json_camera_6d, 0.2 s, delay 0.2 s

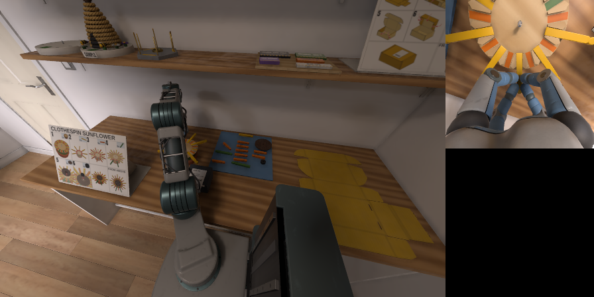R -256 -86 899, -3 73 69, -90 -31 29, 12, tips 0 -16 157, 14 0 157, 0 15 156, -15 0 157. Base. Head -78 44. Camera 675, 0 -72 -69
{"arm": {"position": [-0.256, -0.086, 0.899], "rotation": [-0.429, 0.611, -0.666, -0.903, -0.313, 0.295], "gripper": 0.012, "thumb": [0.000, -0.016, 0.157], "index": [0.014, 0.000, 0.157], "middle": [0.000, 0.015, 0.156], "ring": [-0.015, 0.000, 0.157]}, "base": [0.000, 0.000, 0.000], "head": [-1.361, 0.767]}

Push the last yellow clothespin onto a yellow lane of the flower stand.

{"arm": {"position": [-0.200, -0.108, 0.897], "rotation": [-0.353, 0.647, -0.676, -0.935, -0.265, 0.235], "gripper": 0.029, "thumb": [0.000, -0.023, 0.158], "index": [0.024, 0.000, 0.157], "middle": [0.000, 0.024, 0.158], "ring": [-0.024, 0.000, 0.158]}, "base": [0.000, 0.000, 0.000], "head": [-1.360, 0.767]}
